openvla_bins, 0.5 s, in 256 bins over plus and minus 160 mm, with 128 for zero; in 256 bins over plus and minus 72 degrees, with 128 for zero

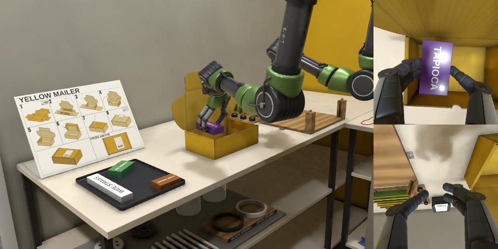R 350 -121 1579, -24 79 56, -74 22 -63, 28, tips 0 -23 145, 12 22 146, -12 22 146. L 92 3 1432, -23 82 52, 78 -16 60, 50, tips 0 33 145, 12 -33 146, -12 -33 147. Base. Camera 1306, -5 -96 -28

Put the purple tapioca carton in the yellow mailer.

128 128 128 128 128 128 55 128 128 128 128 128 128 128 128 128 130 167 140 128 128 127 100 128 137 130 128 121 129 128 120 129 128 128 128
